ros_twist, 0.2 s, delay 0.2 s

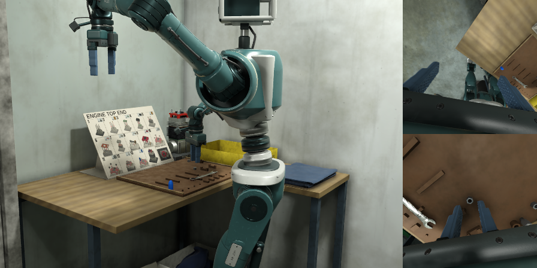R 280 -360 879, 0 0 -100, 69 -72 0, 30. L 430 231 1283, 0 0 -100, 0 -100 0, 110. Base. Camera -165 1453 1330, 22 -96 -18, -97 -23 2

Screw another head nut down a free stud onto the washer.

right_twist: {linear: {x: 0.002, y: 0.001, z: -0.011}, angular: {x: 0.00, y: 0.00, z: 0.00}}
right_gripper: {position: 0.030}
left_twist: {linear: {x: 0.000, y: 0.000, z: 0.000}, angular: {x: 0.00, y: 0.00, z: 0.00}}
left_gripper: {position: 0.110}
cmd_vel: {linear: {x: 0.000, y: 0.000}, angular: {z: 0.00}}
